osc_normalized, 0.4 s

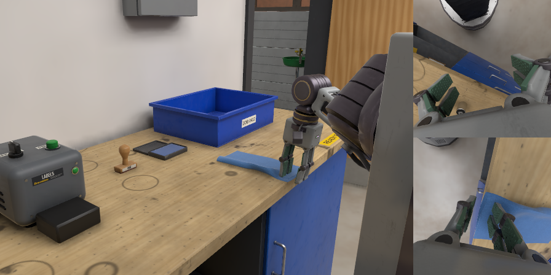R -43 -724 18, 8 -9 -99, 65 -75 12, 37. L 507 -19 134, 0 0 -100, 0 100 0, 112. Camera 315 139 413, -13 -94 -31, -99 13 0

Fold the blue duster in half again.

[-0.015, 0.011, -0.039, -0.285, -0.250, 0.052, 0.35, 0.000, 0.001, 0.000, 0.000, 0.000, 0.000, -1.00]
